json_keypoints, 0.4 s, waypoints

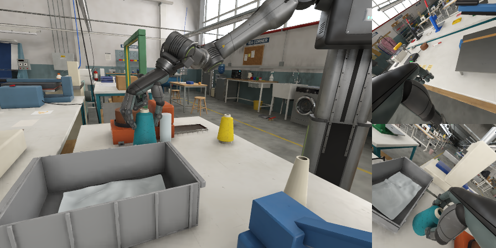R 547 -688 144, 0 0 -100, 71 -71 0, 44, tips 18 26 148, 28 90 149, 7 86 149, -12 51 67, -26 50 61. L 729 265 231, 0 0 -100, -100 0 0, 114, tips 18 13 147, 25 -124 148, 5 -124 149, -15 -125 145, -33 -123 122. Camera 1018 -375 303, -90 -34 -28, -37 93 3
{"right": {"points": [547.0, -687.3, 264.4, 524.5, -665.0, 144.3, 569.9, -710.5, 144.5], "thumb": [18.0, 25.9, 147.9], "index": [28.0, 89.6, 149.0], "middle": [7.1, 86.4, 149.2], "ring": [-12.2, 51.0, 67.1], "little": [-26.1, 49.8, 60.6]}, "left": {"points": [728.9, 264.3, 350.8, 661.5, 264.5, 230.9, 795.7, 264.5, 230.6], "thumb": [17.9, 12.6, 147.0], "index": [25.1, -124.1, 148.4], "middle": [4.8, -124.5, 149.1], "ring": [-14.9, -125.3, 144.6], "little": [-33.4, -122.9, 122.4]}}

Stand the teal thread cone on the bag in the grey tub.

{"right": {"points": [604.8, -653.9, 334.0, 586.9, -636.4, 214.0, 622.1, -671.5, 214.0], "thumb": [19.1, 46.7, 143.5], "index": [27.0, 80.0, 147.7], "middle": [7.1, 75.0, 146.0], "ring": [-12.0, 50.5, 67.2], "little": [-25.4, 49.4, 60.8]}, "left": {"points": [728.5, 264.8, 350.7, 661.3, 264.9, 230.8, 795.5, 265.0, 230.6]}}
